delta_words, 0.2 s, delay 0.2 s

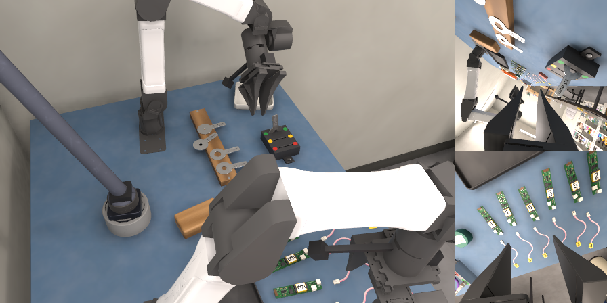R 215 619 289, -1 100 2, -13 -2 99, 75. L 74 632 763, 18 53 -83, 87 32 38, 28. Camera 740, 0 71 70, 100 0 0

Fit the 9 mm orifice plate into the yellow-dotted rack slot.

L left 54 up 2 near 14 tipaway 10 ccw 9 tipleft 22 close 1
